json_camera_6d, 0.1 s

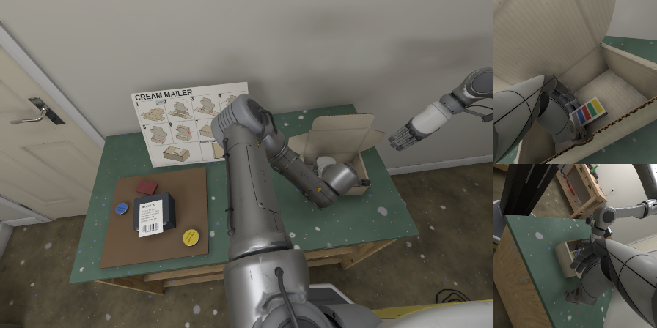R 523 -76 791, -5 32 95, -84 51 -21, 45, tips 14 20 134, 25 81 136, 7 81 135, -11 82 131. L 292 52 900, 6 52 85, 2 86 -52, 35, tips 13 -17 134, 25 -68 135, 6 -68 135, -11 -68 132. Base. Camera 823, -6 -54 -84
{"right": {"position": [0.523, -0.076, 0.791], "rotation": [0.548, 0.800, -0.244, -0.835, 0.507, -0.211], "gripper": 0.045, "thumb": [0.014, 0.020, 0.134], "index": [0.025, 0.081, 0.136], "middle": [0.007, 0.081, 0.135], "ring": [-0.011, 0.082, 0.131]}, "left": {"position": [0.292, 0.052, 0.900], "rotation": [0.998, -0.046, -0.046, 0.015, 0.855, -0.518], "gripper": 0.035, "thumb": [0.013, -0.017, 0.134], "index": [0.025, -0.068, 0.135], "middle": [0.006, -0.068, 0.135], "ring": [-0.011, -0.068, 0.132]}, "base": [0.000, 0.000, 0.000]}

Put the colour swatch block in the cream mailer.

{"right": {"position": [0.523, -0.076, 0.791], "rotation": [0.548, 0.801, -0.243, -0.835, 0.507, -0.211], "gripper": 0.046, "thumb": [0.014, 0.020, 0.134], "index": [0.025, 0.082, 0.136], "middle": [0.007, 0.082, 0.135], "ring": [-0.011, 0.083, 0.131]}, "left": {"position": [0.292, 0.053, 0.902], "rotation": [0.998, -0.046, -0.047, 0.015, 0.857, -0.516], "gripper": 0.033, "thumb": [0.013, -0.017, 0.134], "index": [0.025, -0.068, 0.136], "middle": [0.006, -0.068, 0.135], "ring": [-0.011, -0.069, 0.132]}, "base": [0.000, 0.000, 0.000]}
